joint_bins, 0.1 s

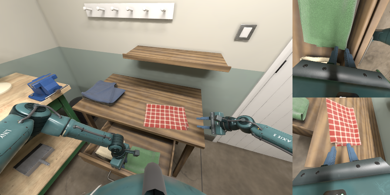R joints 41 64 -65 87 -62 30 -114, 521 -285 853, 49 61 -63, 80 -2 60, 34. L joints 71 31 -125 99 65 -49 -24, 332 140 705, -6 -4 -100, -96 28 4, 21. Torso joints 437. Base. Head 3 40. Camera 115 4 1374, 76 4 -64, 5 -100 0

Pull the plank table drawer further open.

132 127 126 127 124 132 129 79 128 128 128 128 129 128 127 50 128 128 128 128 128 128
